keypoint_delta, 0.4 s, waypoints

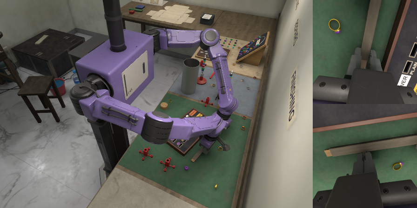R 241 901 575, -2 100 2, 65 0 76, 5. L 309 914 681, -17 97 -19, -75 0 66, 19. Base. Camera 930, -1 70 71, 100 1 0

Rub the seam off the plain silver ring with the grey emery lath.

R506500492489499517482499509 L500500498514500488487500513 B500500500
